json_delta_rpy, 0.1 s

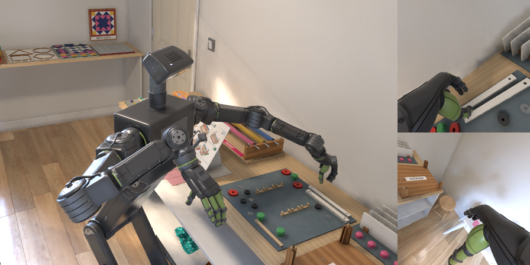R 402 -269 1171, 0 0 -100, 100 -8 0, 96, tips 15 -12 123, 21 106 124, 4 106 125, -13 107 122, -28 104 102. L 560 539 916, 0 0 -100, -49 -87 0, 34, tips 15 -22 124, 24 -71 125, 6 -71 126, -10 -40 66, -21 -39 59. Base. Camera 838 -1066 1857, -46 77 -44, 84 53 6

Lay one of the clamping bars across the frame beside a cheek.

{"right": {"position": {"x": 0.0, "y": 0.3, "z": 0.1}}, "left": {"position": {"x": 2.0, "y": 8.6, "z": -16.3}, "rotation": {"roll": -0.1, "pitch": 0.1, "yaw": 0.3}}}
